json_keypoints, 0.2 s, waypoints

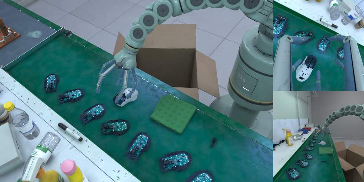R 740 -206 858, 57 6 -82, -16 -97 -18, 134, tips 0 -73 191, 70 -23 191, 43 59 191, -43 59 191, -70 -23 192. Camera 911 446 1657, -25 -58 -78, -87 49 -8
{"arm": {"points": [671.6, -213.1, 956.1, 752.8, -131.6, 871.9, 728.0, -281.3, 844.3], "thumb": [0.0, -73.2, 191.2], "index": [69.7, -22.6, 191.1], "middle": [43.0, 59.2, 191.1], "ring": [-43.2, 59.4, 191.5], "little": [-69.8, -22.7, 191.7]}}

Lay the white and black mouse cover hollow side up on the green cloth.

{"arm": {"points": [675.0, -217.5, 920.7, 756.5, -136.4, 836.4, 731.5, -285.7, 808.9], "thumb": [0.0, -73.3, 191.1], "index": [69.3, -22.4, 191.8], "middle": [43.4, 60.1, 191.7], "ring": [-43.3, 58.6, 191.5], "little": [-70.2, -23.1, 191.7]}}
